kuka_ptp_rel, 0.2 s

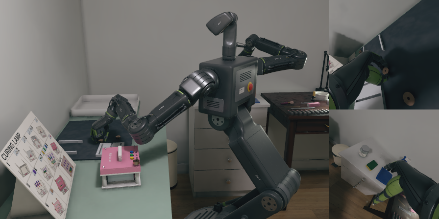R joints 85 130 -64 125 82 -76 39, 220 -565 258, 2 -1 -100, 74 -67 2, 96, tips 15 -12 123, 21 106 124, 4 106 125, -13 107 122, -28 104 102. L joints 32 52 -33 102 23 -91 74, 505 398 25, 0 0 -100, -68 -74 0, 17, tips 15 -31 124, 24 -63 126, 6 -62 126, -10 -40 63, -21 -39 57. Torso joints 382. Base. Camera -670 1340 661, 60 -74 -31, -78 -62 -2

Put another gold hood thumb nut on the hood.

L: PTP_REL {A1 0.37, A2 0.11, A3 0.21, A4 0.31, A5 0.31, A6 -0.59, A7 -0.23}
L: GRIP(1.9)
L: SET_middle({middle_x 0.0, middle_y 1.0, middle_z -0.4})
L: SET_ring({ring_x 0.0, ring_y 0.0, ring_z -2.6})
L: SET_little({little_x 0.4, little_y -0.4, little_z -1.6})
